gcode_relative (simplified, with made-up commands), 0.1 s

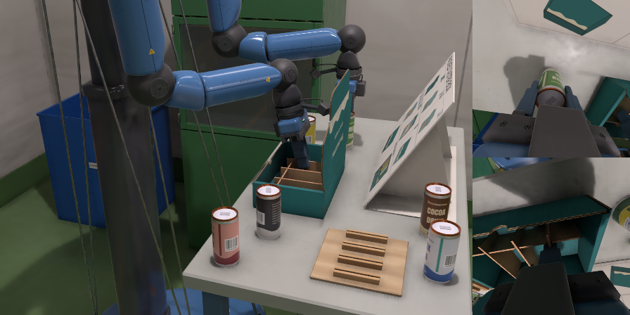R 361 46 896, 26 0 -97, 0 100 0, 2. L 423 267 930, 0 0 -100, 0 -100 0, 50. Base. Camera 626 -1092 1447, -33 85 -42, 94 35 -2

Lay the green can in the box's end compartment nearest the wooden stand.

T1 G91 G1 X0.0 Y0.0 Z0.0 A0.0 B0.0 C0.0 S19.7
T2 G91 G1 X0.0 Y0.0 Z0.0 A0.0 B0.0 C0.0 S45.3
